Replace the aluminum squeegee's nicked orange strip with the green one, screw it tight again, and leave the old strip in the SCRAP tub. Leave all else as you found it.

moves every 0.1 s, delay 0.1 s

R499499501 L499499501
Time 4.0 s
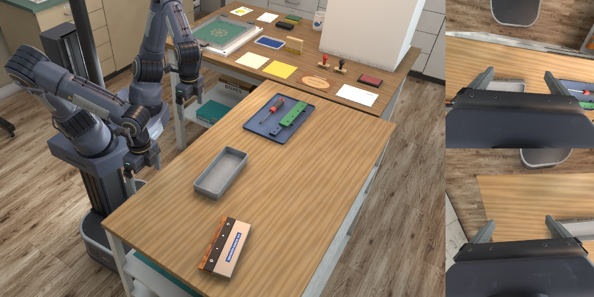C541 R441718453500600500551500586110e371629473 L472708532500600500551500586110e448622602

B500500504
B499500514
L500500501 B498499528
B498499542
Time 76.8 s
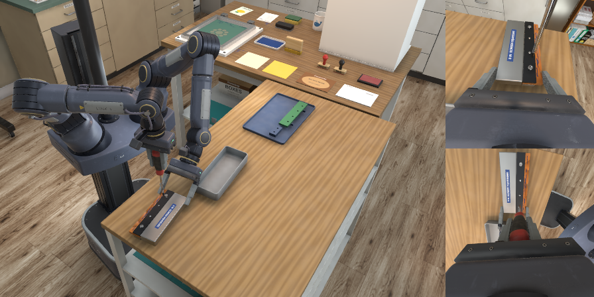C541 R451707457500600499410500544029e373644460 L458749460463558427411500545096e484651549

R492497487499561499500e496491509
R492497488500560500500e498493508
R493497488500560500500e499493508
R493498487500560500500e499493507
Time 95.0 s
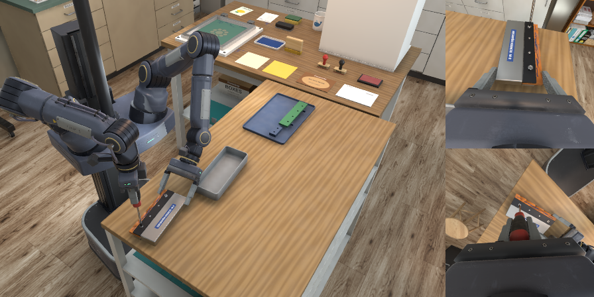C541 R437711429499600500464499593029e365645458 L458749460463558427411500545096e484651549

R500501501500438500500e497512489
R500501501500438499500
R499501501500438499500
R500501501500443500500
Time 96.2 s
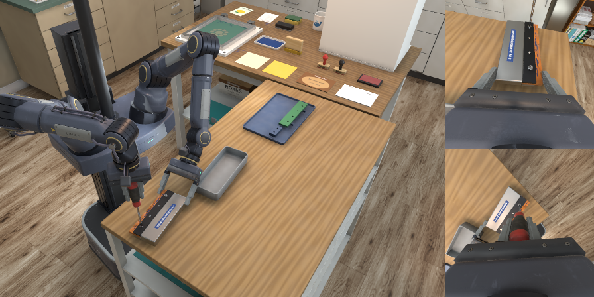C541 R437711429500600499403499475029e362652453 L458749460463558427411500545096e484651549

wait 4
R499497501
R499494501500502500500
R499493501500515500500
R500494501500530500500
R500496501500545500500
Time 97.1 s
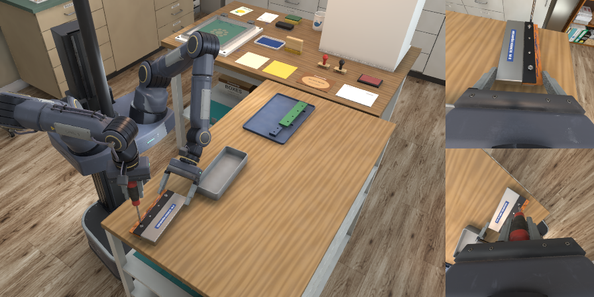C541 R437710429500600500401499489029e362651453 L458749460463558427411500545096e484651549

R500498501500555500500
R500499502500560500500e504493506
R500499502500562500500
R499499501500561501500
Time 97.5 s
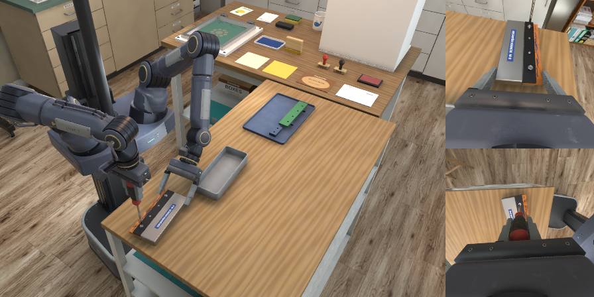C541 R437709429499600500429500570029e364646457 L458749460463558427411500545096e484651549

R499499501500561500500
R500499501500560500500
R499498502500561500500e504494506
R500499501500561500500
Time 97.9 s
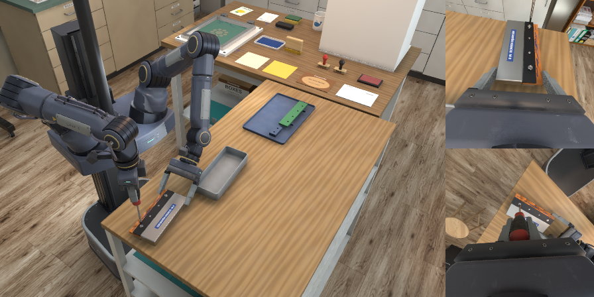C541 R437709429499600501507499600029e366643461 L458749460463558427411500546096e484651549

R499499501500562500500
R500499501500561500500
R500498501500561500500
R500499501500561501500e505496506
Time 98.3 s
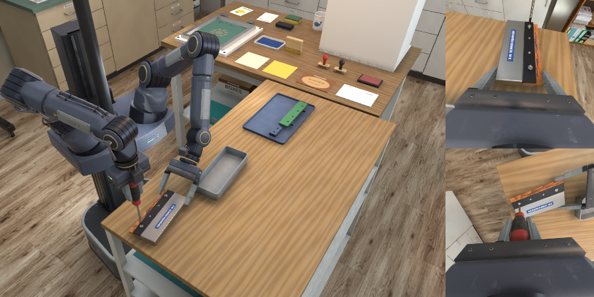C541 R437709429500600501581500558029e368639464 L458749460463558427411500546096e484651549

R499499501500561500500
R499499501500561500500
R499499501500562500500
R500499502500562500500
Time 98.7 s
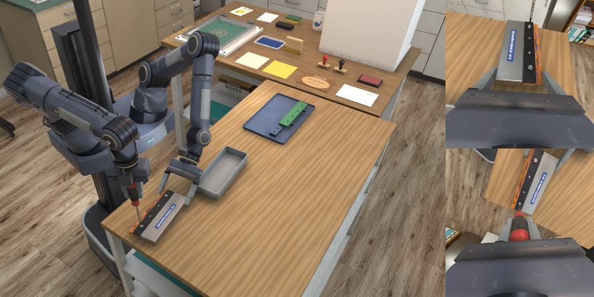C541 R437709429500600501597500475029e370637468 L458749460463558427411500546096e484651549

R500499501500561500500
R500499501500561500500e506497505
R500499501500559500500
R499501501500549500500
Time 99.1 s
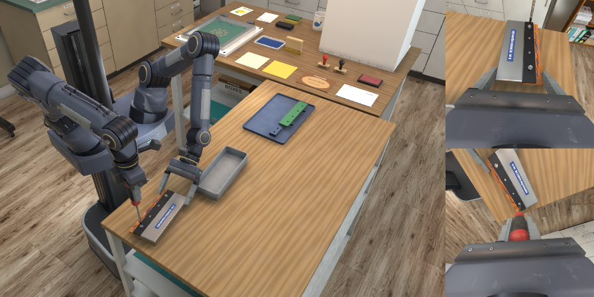C541 R437709429501600500543500410029e372635471 L458749460463558427411500546096e484651549

R499503501500534500500
R499505501500512500500
R500505501500491500500
R500503501499466500500
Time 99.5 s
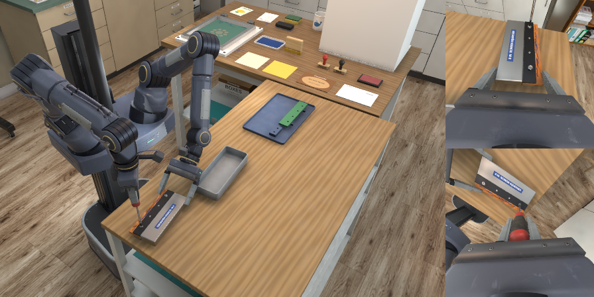C541 R437711429501600500518500402029e373634472 L458749460463558427411500546096e484651549

R500501501500449500500
R499501501500440500500e494507489
R499501501500439500500
R499501501500438499500
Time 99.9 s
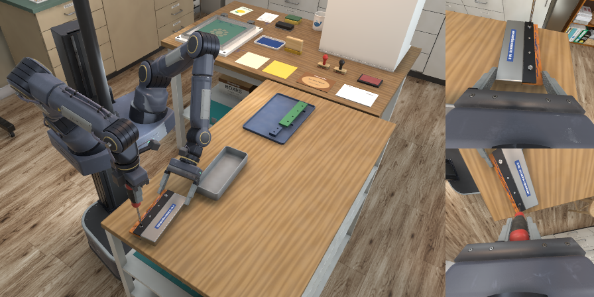C541 R437711429500600500578500437029e371636469 L458749460463558427411500546096e484651549

R499501501500438500500
R500501501500437500500
R500501501500438500500e495509489
R499501500500438499500
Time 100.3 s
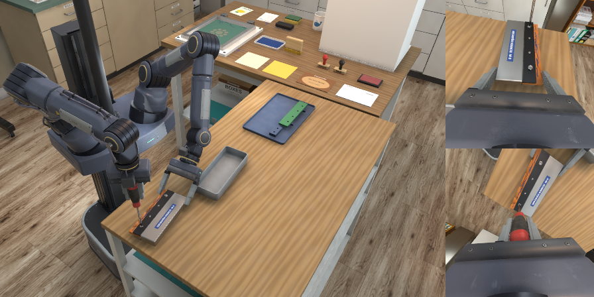C541 R437711429500600501598500519029e369638466 L458749460463558427411500546096e484651549

R499501500500437499500
R499501501500438499500
R500501501500437500500
R500501501500438500500e496511489
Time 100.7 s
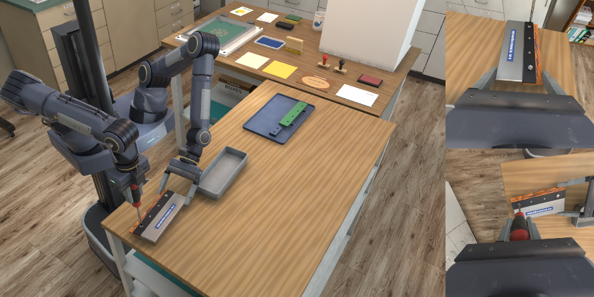C541 R437711429500600501549499587029e367641462 L458749460463558427411500546096e484651549

R500501501500437499500
R499500501500438499500
R500500501500437499500
R500500501500437500500e496512489
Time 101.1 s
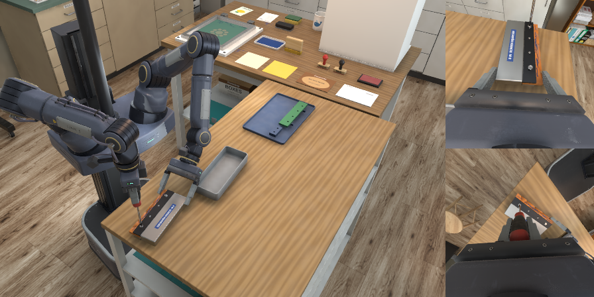C541 R437711429499600500454500589029e365645458 L458749460463558427411500546096e484651549

R500500501500438500500
R499500501500440499500
R499500501501439499500
R500500501500443500500
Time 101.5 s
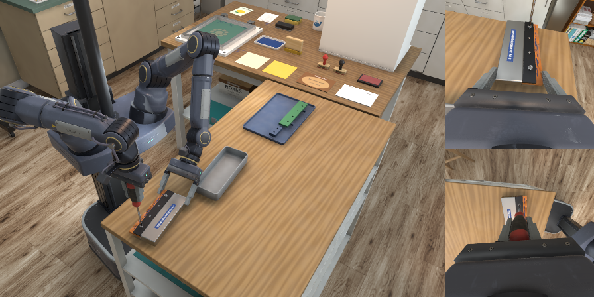C541 R437711429500600500402500521029e363649455 L458749460463558427411500546096e484651549

R500500501500451500500e499512490
R500500501500470500500
R499500501500488500500
R499500501500498500500
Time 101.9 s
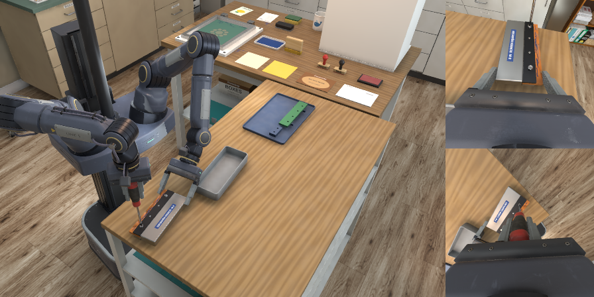C541 R437711429500600500403499476029e362652452 L458749460463558427411500545096e484651549

hold
hold
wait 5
R500497502
R500494502500503500500
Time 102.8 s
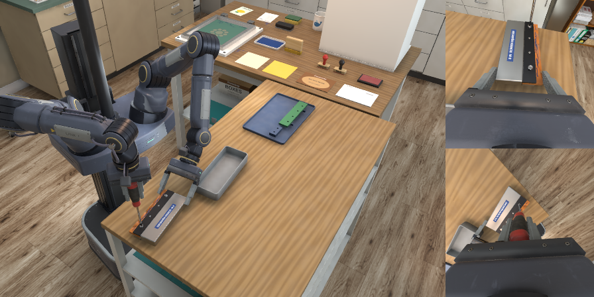C541 R437711429500600500403500475029e362652452 L458749460463558427411500546096e484651549

R500492501500515500500
R499493501500530500500
R500496501500545500500
R500498501500555500500
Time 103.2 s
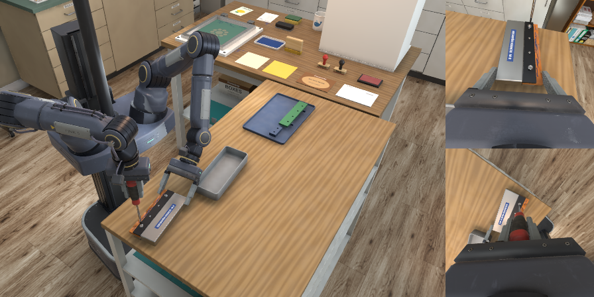C541 R437709429500600500400500504029e362650454 L458749460463558427411500546096e484651549

R500499502500559500500e505493506
R499499502500562501500
R499499501500561501500
R499498501500562500500
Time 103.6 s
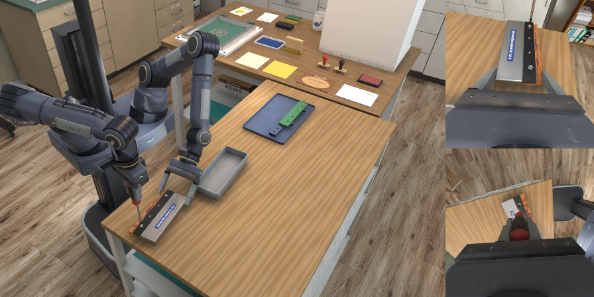C541 R437709429499600500436499577029e364646457 L458749460463558427411500546096e484651549

R500499501500561500500
R500499501500560500500e505494506
R500499501500561501500
R499499501500562500500
